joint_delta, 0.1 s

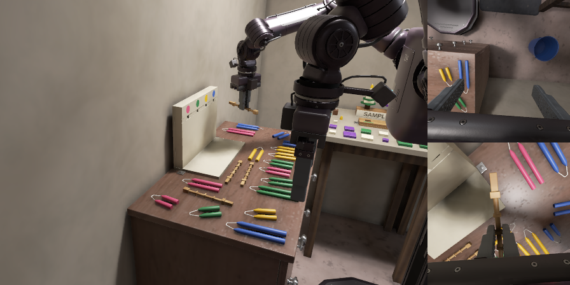R joints 119 10 -132 69 -68 37 -3, 603 -133 169, 2 -5 -100, -52 -85 3, 11. L joints 157 -4 118 119 35 48 148, 321 489 258, 0 0 -100, 0 100 0, 110. Torso joints 735. Base. Camera 301 953 501, 33 -86 -40, -93 -37 3

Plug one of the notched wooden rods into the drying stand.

R510496509496504509302489 L501499500499500502501500 T499 B500500500
